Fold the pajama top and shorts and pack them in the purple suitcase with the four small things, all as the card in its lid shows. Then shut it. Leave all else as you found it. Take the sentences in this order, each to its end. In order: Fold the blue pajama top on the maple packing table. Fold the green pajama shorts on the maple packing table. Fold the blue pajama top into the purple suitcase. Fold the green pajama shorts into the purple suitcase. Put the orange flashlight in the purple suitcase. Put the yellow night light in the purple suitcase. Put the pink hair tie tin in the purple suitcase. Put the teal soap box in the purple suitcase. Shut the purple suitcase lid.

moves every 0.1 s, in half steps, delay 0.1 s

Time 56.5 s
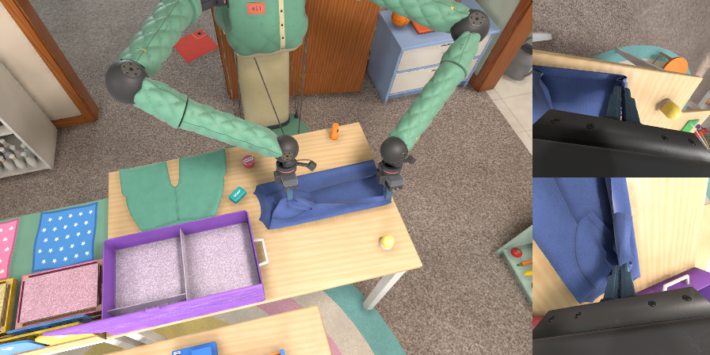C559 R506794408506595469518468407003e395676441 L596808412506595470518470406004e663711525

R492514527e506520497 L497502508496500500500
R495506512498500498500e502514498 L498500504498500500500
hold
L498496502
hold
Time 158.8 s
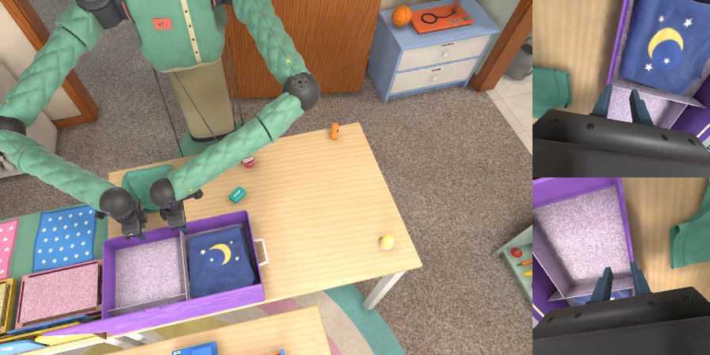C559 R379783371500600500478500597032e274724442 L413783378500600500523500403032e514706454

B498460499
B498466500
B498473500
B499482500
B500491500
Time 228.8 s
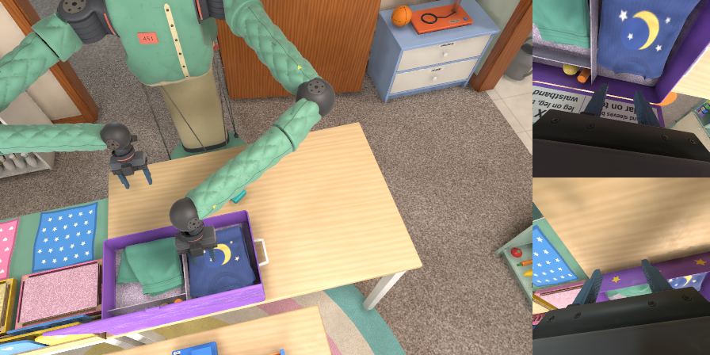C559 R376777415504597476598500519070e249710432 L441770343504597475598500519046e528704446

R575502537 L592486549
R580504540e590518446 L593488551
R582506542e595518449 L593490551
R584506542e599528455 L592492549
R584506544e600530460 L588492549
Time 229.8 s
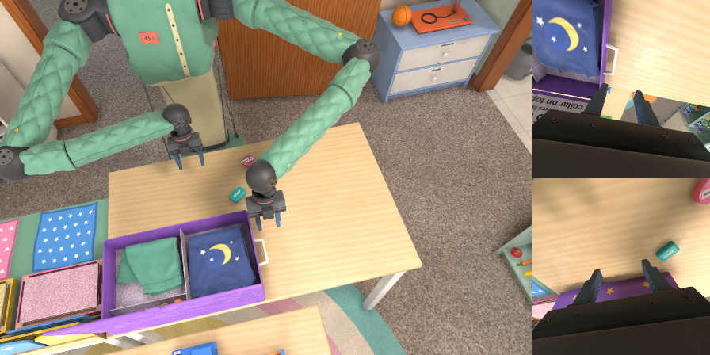C559 R420781436504597476598501519070e300722408 L491766368504597475598500519046e565699482

R563508534 L555496534
R561510534 L549496533
R561510536 L547496531e519496534
R565512536 L547496531
R563514536 L543496530
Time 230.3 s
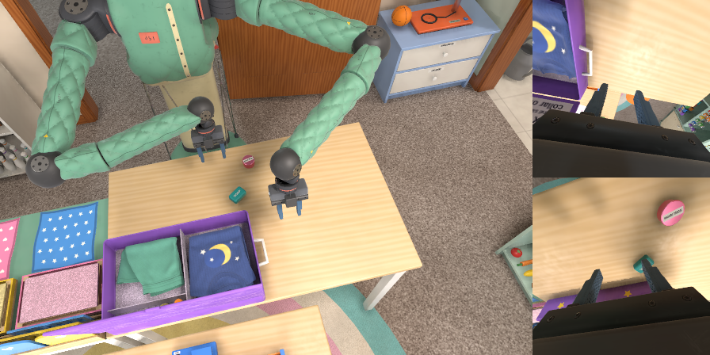C559 R439784445504597476598501519070e323728406 L507766377504597476598500519046e573699496

R563518538 L543496530
R561518536 L543496528
R557518532 L541498528
R549518529e557526514 L537498528
R542520526e549528515 L538496526
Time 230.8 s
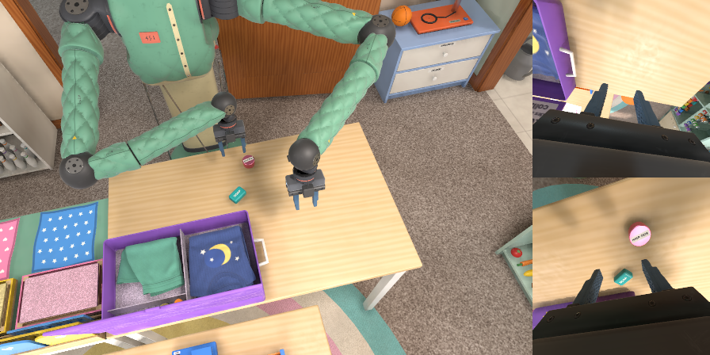C559 R456789454504597476598501519070e344733407 L519766385504597476598500519046e579699508

R532520521 L534494525
R523520516 L532496523
R517520512 L530496523
R511522509 L530496521e506496519
R509524507 L526496521
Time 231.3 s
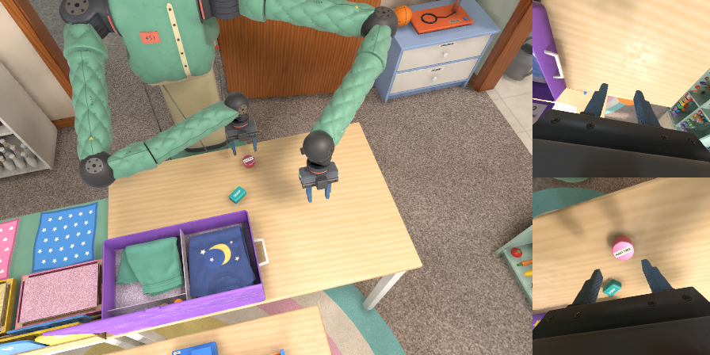C559 R465796459504597476598501519070e354739410 L530766391504597476598500519046e582698518

R505526507 L524496520
R502522504 L518498518
R500512502 L511496511
hold
R498498502
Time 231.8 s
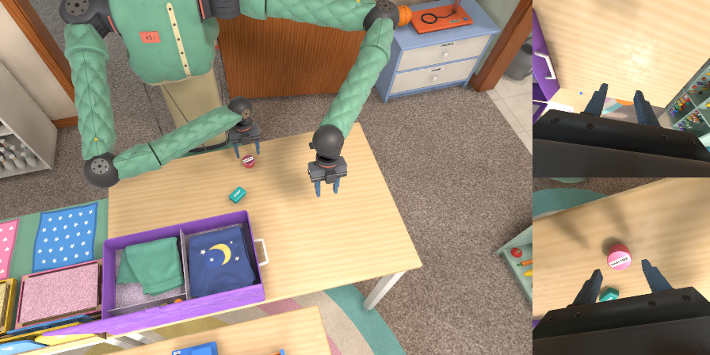C559 R467802460504597476598500519070e356742412 L536766395504597476598500519046e584697524

hold
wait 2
R496498502 L496496502
L494496501
R496496502
hold
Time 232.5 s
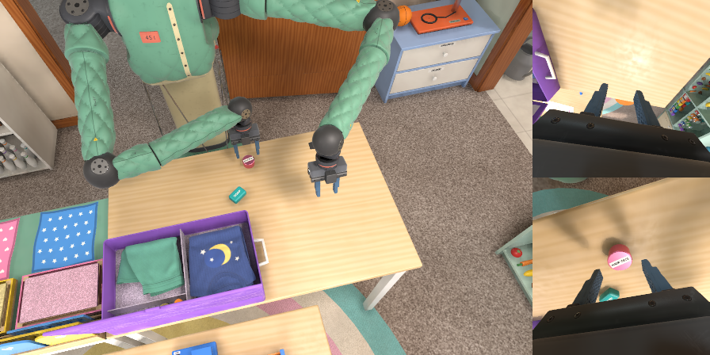C559 R467802460504597476598500519070e355742412 L535766395504597476598500519046e584697524

hold
R496514498500500500497
R496532496500500500496
R497538494
R496536496e493524509
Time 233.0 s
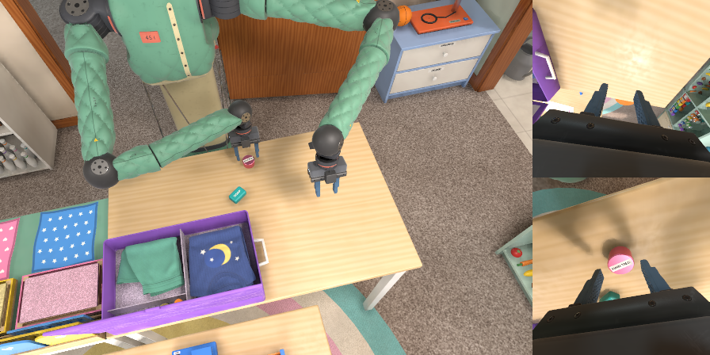C559 R466807460504597476598500519066e355743412 L535766395504597476598500519046e584697523

R496532498
R498526500
R498512500
R498502502
hold
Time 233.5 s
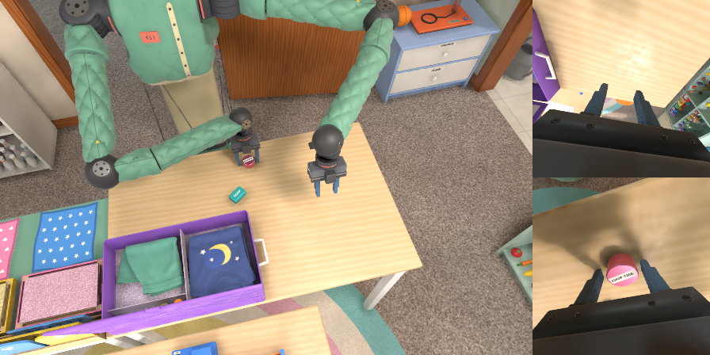C559 R466814459504597476598500519066e353747414 L535766395504597476598500519046e584697523

R498498502500500500494
hold
R498498502500500500494
hold
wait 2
R498496502500500500494
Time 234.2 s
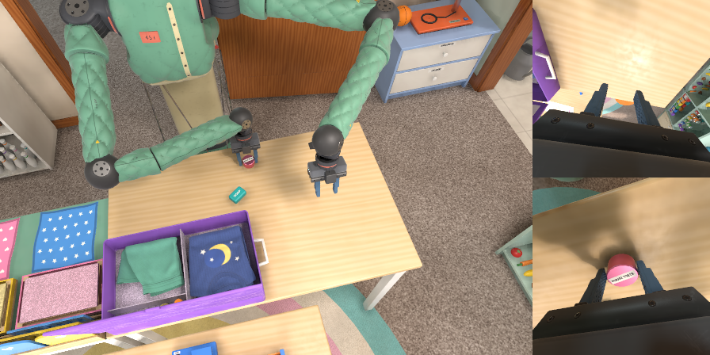C559 R466814459504597476598500519054e353747414 L535766395504597476598500519046e584697523

hold
R498496502500500498494
hold
R498498502498500500494
hold
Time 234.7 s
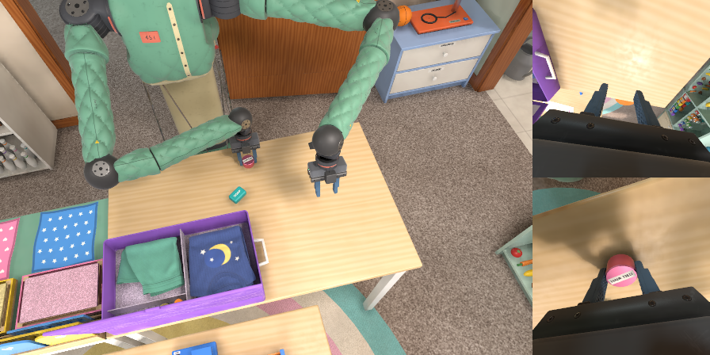C559 R466814459505597476598500519048e353747414 L535766395504597476598500519046e584697523

R498498502500500500500
hold
hold
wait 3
R498492500
R498486500
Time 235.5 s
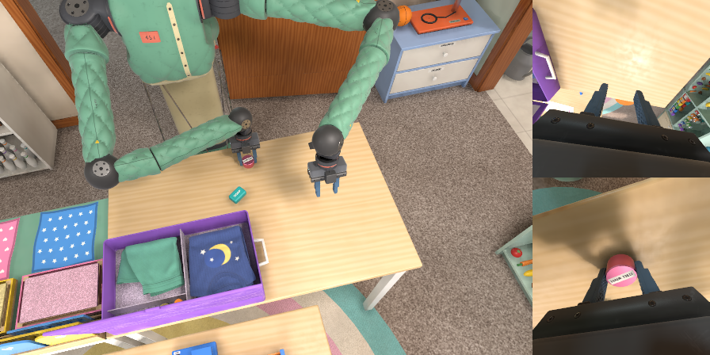C559 R466814459504597476598500519047e353747414 L535766395504597476598500519046e584697523

R498480500
R496474498
R494468495
R493468493
R494478495
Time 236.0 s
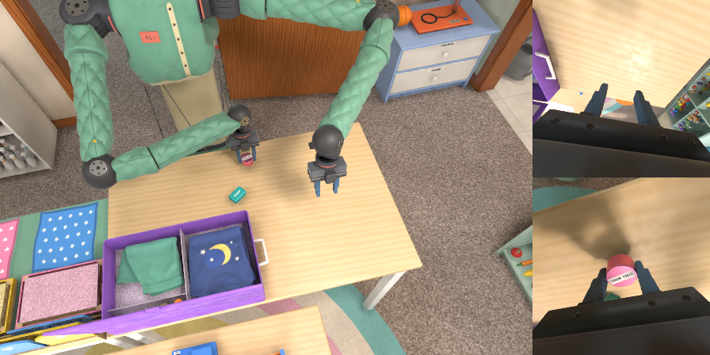C559 R466808458505597476598500519047e353744412 L535766395504597476598500519046e584697523

hold
hold
R491484493
R485470486
R482466480 L496496502
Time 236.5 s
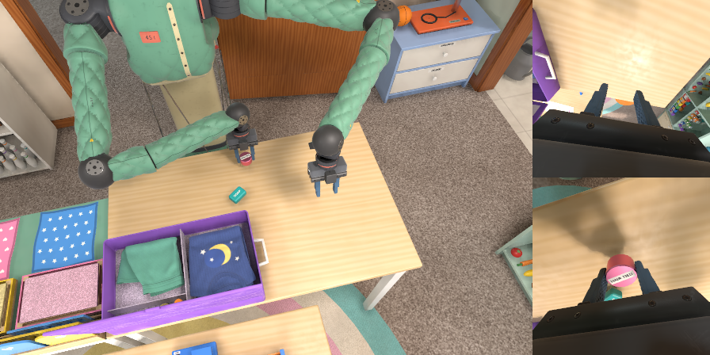C559 R464805456505597476598500519047e352742411 L536766395504597476598500519046e584697523

R480468476
R476468474
R475470469e469486491
R473472463
R468470457
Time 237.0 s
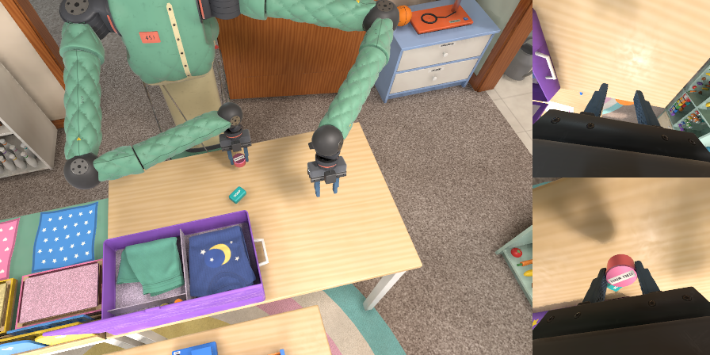C559 R459797448505597476598500519047e344736408 L535766395504597476598500519046e584697523

R467468451
R461470444
R458470438
R458472434
R457474429
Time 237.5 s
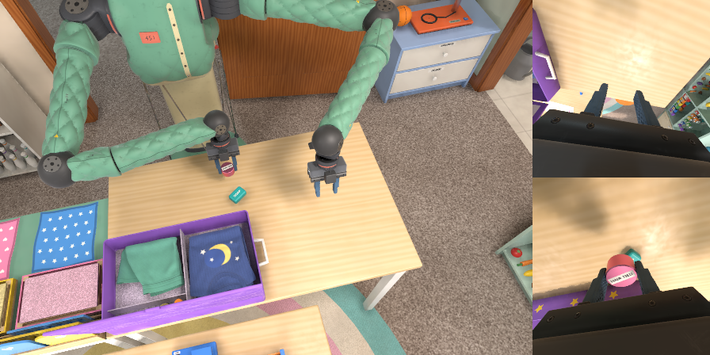C559 R449789433505597476598500519047e329728405 L535766395504597476598500519046e584698524

R455476429
R453480427
R453484429
R455486429
R455490429
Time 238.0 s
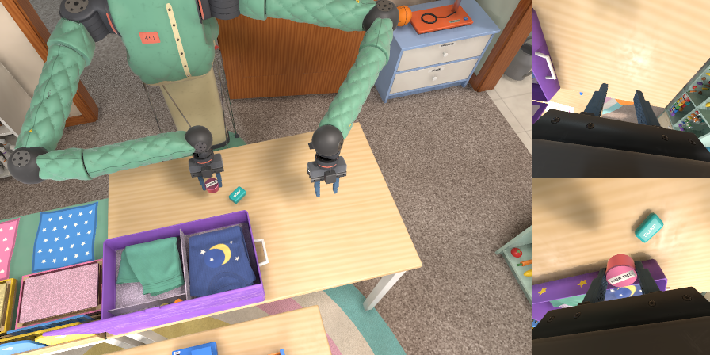C559 R436784413505597476598500519047e311721405 L535766395504597476598500519046e584698524

R453494429
R451496429
R449496425
R449494425
R451494427
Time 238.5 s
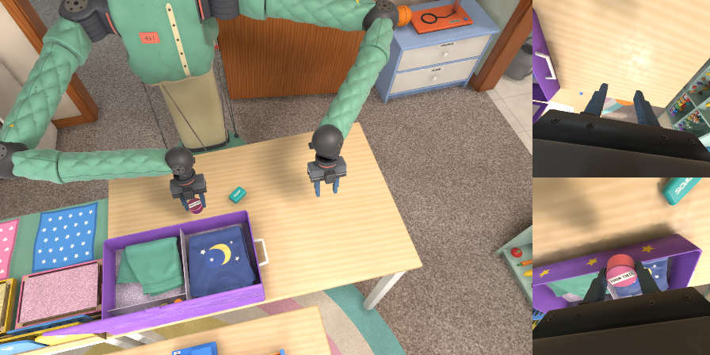C559 R423784392505597476598500519047e296716408 L535766395504597476598500519046e584698524

R451494427
R453496427
R457496427
R462496432
R462496434
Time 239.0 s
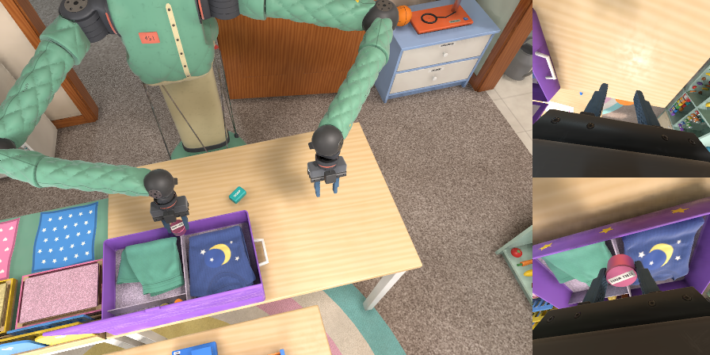C559 R411783372504597476598500519047e286713411 L535766395504597476598500519046e584698524

R464498434
R464498434
R466500434
R466500436
R466500436
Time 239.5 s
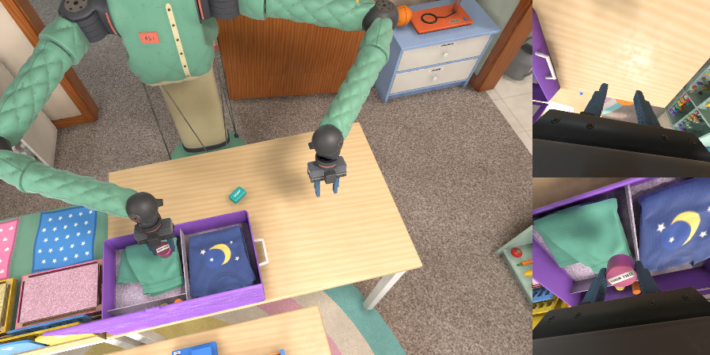C559 R402784353505597476598500519047e282712412 L535766395504597476598500519046e584698524

R468498437
R472500439
R474500441
R475500445
R475500447
